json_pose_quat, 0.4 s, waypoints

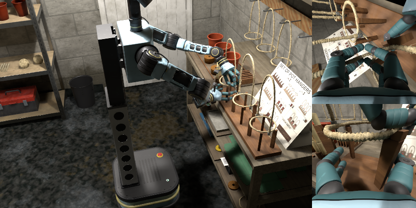R 566 -12 816, 92 38 -8, 38 -92 1, 96, tips 19 -53 132, 19 59 131, -19 56 131, -19 -54 132. L 587 -80 902, 28 -76 -59, -21 55 -81, 0, tips 19 9 127, 19 -8 128, -19 -7 128, -19 7 128. Base. Camera -116 -1542 1931, 12 80 -59, 98 -20 -7
{"right": {"position": [0.566, -0.012, 0.816], "rotation": [0.129, -0.721, -0.145, -0.665], "gripper": 0.096, "thumb": [0.019, -0.053, 0.132], "index": [0.019, 0.059, 0.131], "middle": [-0.019, 0.056, 0.131], "ring": [-0.019, -0.054, 0.132]}, "left": {"position": [0.587, -0.080, 0.902], "rotation": [0.080, -0.158, 0.877, -0.447], "gripper": 0.000, "thumb": [0.019, 0.009, 0.127], "index": [0.019, -0.008, 0.128], "middle": [-0.019, -0.007, 0.128], "ring": [-0.019, 0.007, 0.128]}, "base": [0.000, 0.000, 0.000]}

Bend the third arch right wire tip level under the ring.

{"right": {"position": [0.568, -0.017, 0.814], "rotation": [0.118, -0.726, -0.127, -0.666], "gripper": 0.112, "thumb": [0.018, -0.069, 0.129], "index": [0.019, 0.078, 0.125], "middle": [-0.019, 0.062, 0.131], "ring": [-0.019, -0.068, 0.130]}, "left": {"position": [0.587, -0.078, 0.896], "rotation": [0.080, -0.157, 0.877, -0.448], "gripper": 0.030, "thumb": [0.019, 0.023, 0.133], "index": [0.019, -0.023, 0.132], "middle": [-0.019, -0.018, 0.131], "ring": [-0.019, 0.021, 0.132]}}
